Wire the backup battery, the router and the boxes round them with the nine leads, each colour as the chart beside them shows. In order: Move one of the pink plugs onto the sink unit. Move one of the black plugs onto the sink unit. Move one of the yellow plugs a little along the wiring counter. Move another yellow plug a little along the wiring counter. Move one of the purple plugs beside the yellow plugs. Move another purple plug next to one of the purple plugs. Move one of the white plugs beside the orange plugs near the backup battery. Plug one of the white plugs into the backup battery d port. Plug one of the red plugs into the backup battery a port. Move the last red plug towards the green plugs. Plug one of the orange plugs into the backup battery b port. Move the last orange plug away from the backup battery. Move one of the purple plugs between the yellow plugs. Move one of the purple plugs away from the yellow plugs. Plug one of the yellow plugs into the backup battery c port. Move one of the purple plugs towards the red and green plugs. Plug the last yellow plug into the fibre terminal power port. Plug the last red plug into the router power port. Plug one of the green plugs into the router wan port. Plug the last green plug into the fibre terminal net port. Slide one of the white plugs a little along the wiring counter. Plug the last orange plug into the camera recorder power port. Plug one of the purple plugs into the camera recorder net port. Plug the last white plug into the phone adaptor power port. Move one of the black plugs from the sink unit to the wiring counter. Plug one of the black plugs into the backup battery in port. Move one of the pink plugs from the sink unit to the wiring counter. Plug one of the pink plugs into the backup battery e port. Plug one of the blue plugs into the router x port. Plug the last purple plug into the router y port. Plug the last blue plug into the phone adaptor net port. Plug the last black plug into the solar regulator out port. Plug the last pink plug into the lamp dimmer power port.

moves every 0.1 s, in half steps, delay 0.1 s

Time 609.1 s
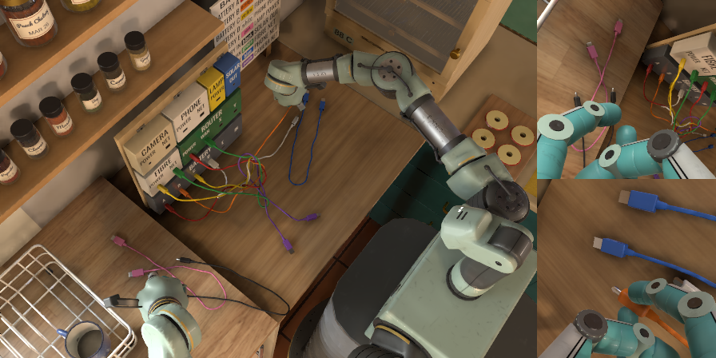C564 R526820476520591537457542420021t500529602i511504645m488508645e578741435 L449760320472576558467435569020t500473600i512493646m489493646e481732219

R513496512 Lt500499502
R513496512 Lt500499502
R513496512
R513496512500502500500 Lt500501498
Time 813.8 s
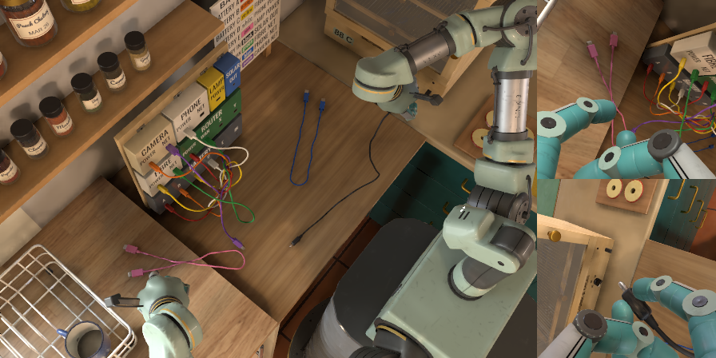C564 R586751427552577537438564455018t500528601i515506646m493500643e621688427 L449760320472577558466436569028t500471602i516491646m484490647e479734220

R517632567501486502500
R512638555501484502500
R506642545501482502500
R503646534500480500500
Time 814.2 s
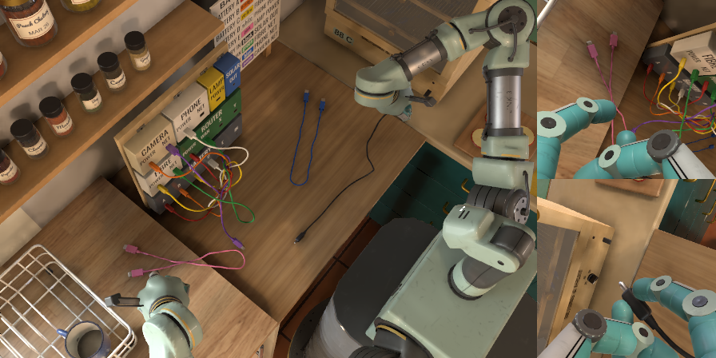C564 R589772438550576542442565451018t500528601i515506646m493500643e621703437 L449760320472577558466436569028t500471602i516491646m484490647e480734220

R499646527498480501500
R501648520498478501500
R503646516500478503500
R503638513500478503500
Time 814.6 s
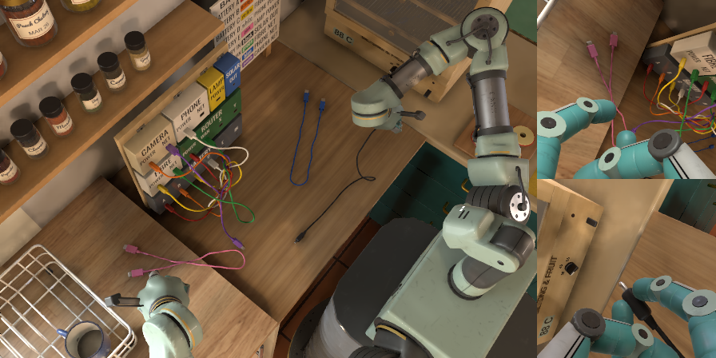C564 R588796443545576546448565444018t500528601i515506646m493500643e617719443 L449760320472577558466436569028t500471602i516491646m484490647e480734220

R503628510500478503500
R505610509498480501500
R506594508498482501500
R507574505498484501500
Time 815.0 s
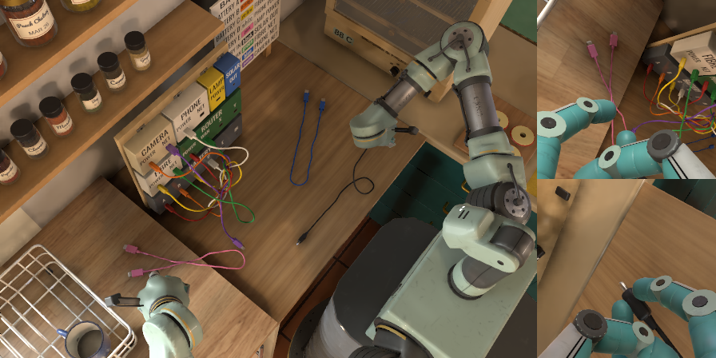C564 R589817445539577551454564439018t500528601i515506646m493500643e614732446 L449760320472577558466436569028t500471602i516491646m484490647e480734220

R505558503500488503500
R507546502
R505536503498496501500e494520502
R505526503
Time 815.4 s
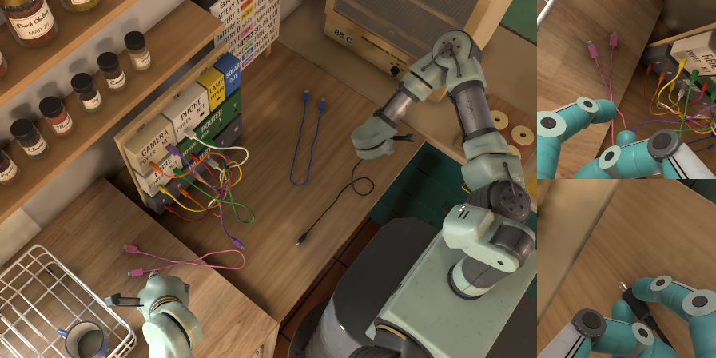C564 R589827446535577553457564436018t500528601i515506646m493500643e613738446 L449760320472577558466436569028t500471602i516491646m484490647e480734220

R503516503
hold
R503502500
hold
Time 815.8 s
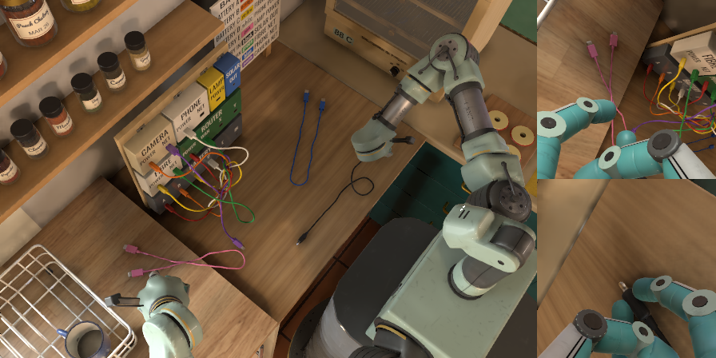C564 R589830447535577553458563435018t500528601i515506646m493500643e613739446 L449760320472577558466436569028t500471602i516491646m484490647e480734220

hold
Rt500500499i504502500m492505501
Ri507504500m493504500
Rt500501500i509505499m492504499
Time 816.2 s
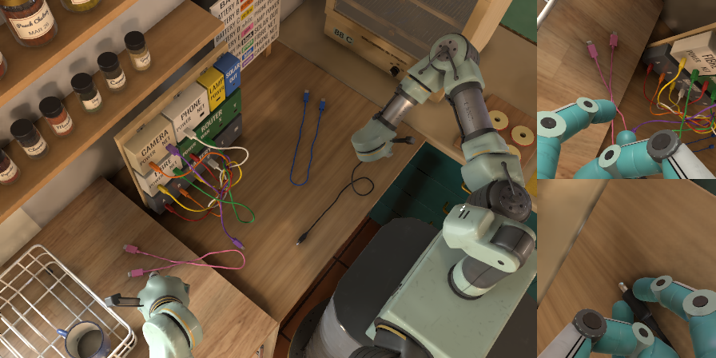C564 R589830447535577553458563435023t500528600i517507646m489503643e613739447 L449760320472577558466436569028t500471602i516491646m484490647e480734220

Rt500500501i506504500m492504499
Rt500500502i501501501m492505501
Ri496499502m495503502
Rt500500501i492497501
